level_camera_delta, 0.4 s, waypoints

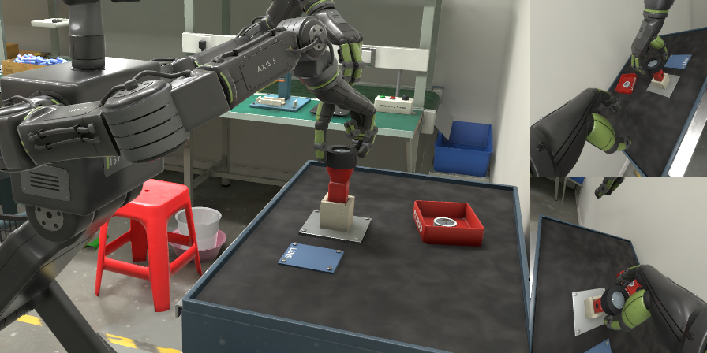R 140 315 1033, 0 100 -2, 85 1 52, 64, tips 15 7 124, 24 86 126, 6 86 125, -10 40 65, -22 39 59. L 146 231 1257, 3 100 -3, -66 4 75, 52, tips 15 -13 124, 24 -80 125, 6 -80 125, -10 -40 66, -21 -39 59. Base. Camera 458, 1 33 94, 100 -3 0

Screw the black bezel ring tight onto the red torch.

R501501500500413501501t500500500i500500500m500500500r500500500l500500500 L500500500500500500500t499500500i500500500m500500500r500500500l501500499 B500500500
